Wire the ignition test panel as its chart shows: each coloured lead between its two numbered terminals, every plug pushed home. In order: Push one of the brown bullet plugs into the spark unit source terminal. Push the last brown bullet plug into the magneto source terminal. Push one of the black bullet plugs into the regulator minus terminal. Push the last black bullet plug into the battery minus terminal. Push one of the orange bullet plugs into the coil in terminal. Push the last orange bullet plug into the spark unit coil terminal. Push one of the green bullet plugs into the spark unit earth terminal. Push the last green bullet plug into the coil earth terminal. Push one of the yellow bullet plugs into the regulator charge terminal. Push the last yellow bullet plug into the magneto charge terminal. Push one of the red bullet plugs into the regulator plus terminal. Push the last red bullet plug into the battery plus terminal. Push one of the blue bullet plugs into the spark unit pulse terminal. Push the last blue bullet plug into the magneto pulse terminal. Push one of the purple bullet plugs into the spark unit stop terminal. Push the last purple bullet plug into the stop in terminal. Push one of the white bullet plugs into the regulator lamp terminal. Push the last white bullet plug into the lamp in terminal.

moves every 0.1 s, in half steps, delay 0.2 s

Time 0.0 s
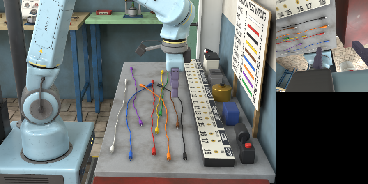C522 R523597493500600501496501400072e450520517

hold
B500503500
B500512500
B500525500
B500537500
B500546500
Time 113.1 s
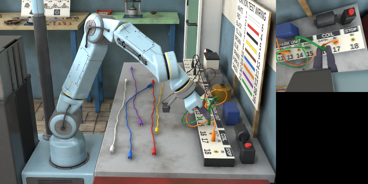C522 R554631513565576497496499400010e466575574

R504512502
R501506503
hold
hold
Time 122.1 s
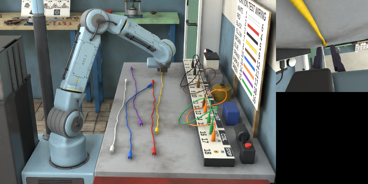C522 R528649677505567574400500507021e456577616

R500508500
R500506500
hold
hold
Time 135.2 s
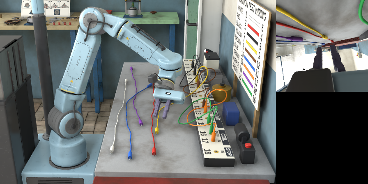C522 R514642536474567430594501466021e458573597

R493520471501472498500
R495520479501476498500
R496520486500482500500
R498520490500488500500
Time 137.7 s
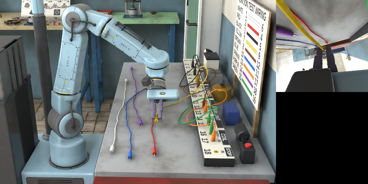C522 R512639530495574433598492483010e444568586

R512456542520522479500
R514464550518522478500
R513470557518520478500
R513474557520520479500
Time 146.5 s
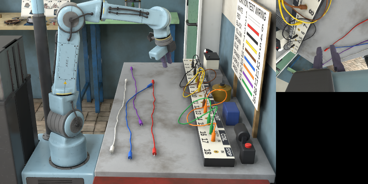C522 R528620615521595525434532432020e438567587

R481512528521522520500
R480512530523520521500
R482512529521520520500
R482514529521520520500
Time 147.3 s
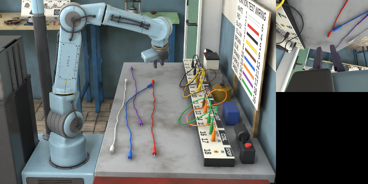C522 R521626628504586551408523468020e439567589

R488528519522520518500
R490532515521520520500
R493534510521520520500
R495534504520518517500
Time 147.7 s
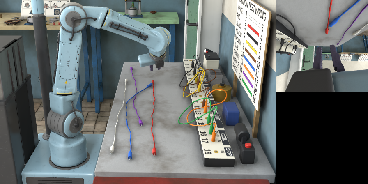C522 R517632633501577564402512487020e440567589

R496530503516514513500
R497528501509508509500
R500522500e511504517
R500512500e506502514
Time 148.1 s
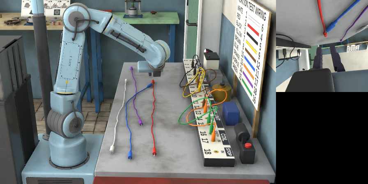C522 R516639634501568574400501500020e443568591

R500504500500500500500
hold
R500500500
hold
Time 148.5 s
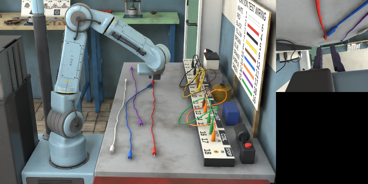C522 R517641634501567574400500501020e444569594

hold
R499508515
R498516530500498500500
R496524541500496500500
R496528543500496500500
R497530532500496500500
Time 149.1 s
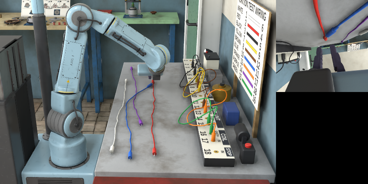C522 R516643638500567574400500500020e445569595

R500526518
R501520507
R499514502
R500508500
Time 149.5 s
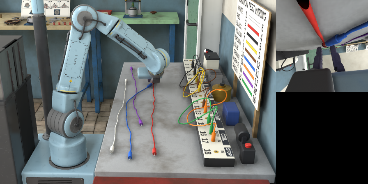C522 R516649644498567574400500497020e448570601

R500506500
hold
hold
R500506500498500499490
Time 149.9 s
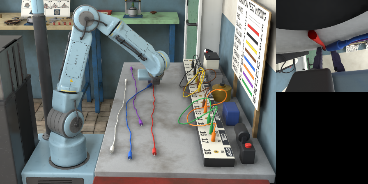C522 R516651645498567574400500497020e449571601

R500506500498500499490
R500506500498500499480
hold
hold
R504506502
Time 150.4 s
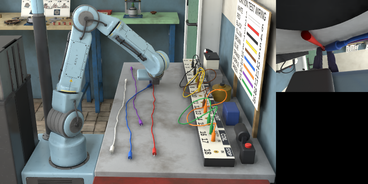C522 R515651645498567574400500497011e449571601

R504498502
R505482503
R504466505496496495500
R507460504489490490500
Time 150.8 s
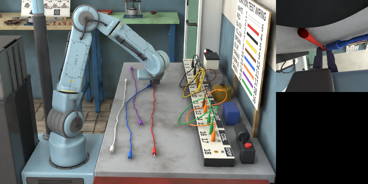C522 R516650645498567574400500497011e449571601

R508460506483484484500
R508462506479480480500
R510462507478478477500
R511462508478478477500
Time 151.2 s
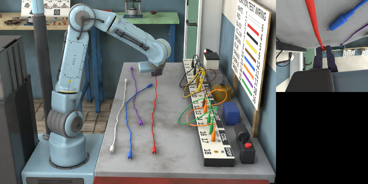C522 R517642646498574567401509488011e446569599

R511464508477478479500
R512464511477478479500
R516466513477480479500
R518468514478480477500
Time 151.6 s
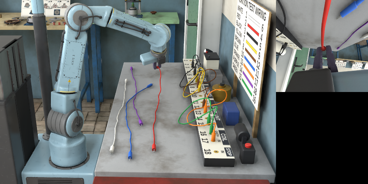C522 R519633648501585553407521469011e443569598

R519470515478478477500
R520472517477478479500
R522474518477478479500
R525474518478478477500
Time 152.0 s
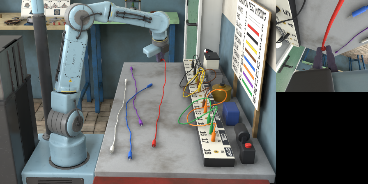C522 R523626651509592539419529450011e443569601

R525476518480480478500
R524478519479480480500
R526480518477478479500
R529482518477478479500e505512534
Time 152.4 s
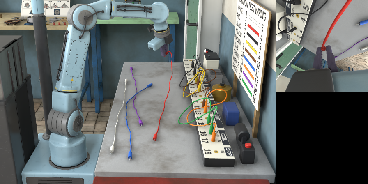C522 R528621655519595526433532433011e445571606

R529484518478480477500
R529488518478480477500
R533494515478478477500
R535500514477478479500
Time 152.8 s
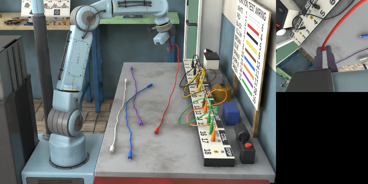C522 R535617659531594514451528418011e446573613

R535504511477478479500
R535510507478478477500
R534514504478480477500
R532518503478480477500
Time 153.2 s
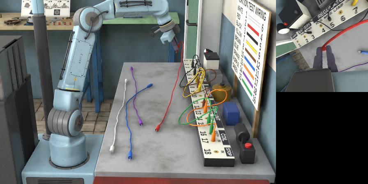C522 R542617661545589504470520407011e448576618

R530520502478478477500
R530522500480478478500
R537532499482482482500
R547546497488490489500
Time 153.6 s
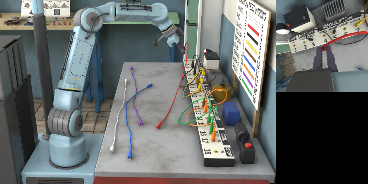C522 R550621662560580499489507401011e448577622

R547552497494496495500
R535546498
R522534498
R509524500500500500500
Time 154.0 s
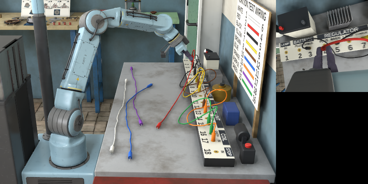C522 R559631662565576497496500400011e453580626

R502512501
R500506500
hold
hold
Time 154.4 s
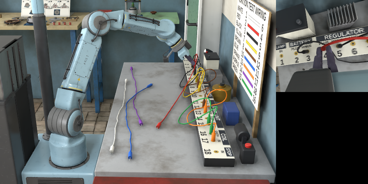C522 R561636662566575497496500400011e455582628

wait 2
R499506502
R500512504
R501514503
R500510500
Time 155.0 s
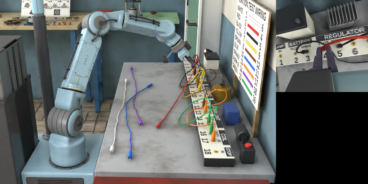C522 R561637662566575497496500400011e455582628

R500510500
R500510500
R500512500
R500510500
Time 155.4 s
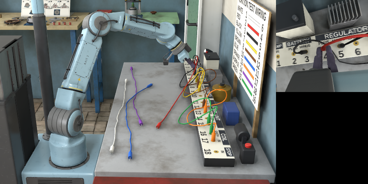C522 R561639662566575497496500400011e456583629

R500510500
hold
hold
hold
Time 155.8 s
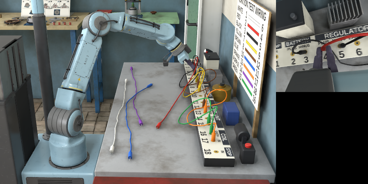C522 R561640662566575497496500400011e455583630

R500508500
R500514500
R500520500
R500524500
R500524500
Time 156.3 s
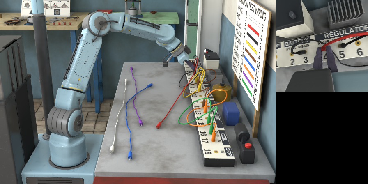C522 R561641662566575497496500400011e455583630

R500518500
hold
hold
R500510500
R500502500
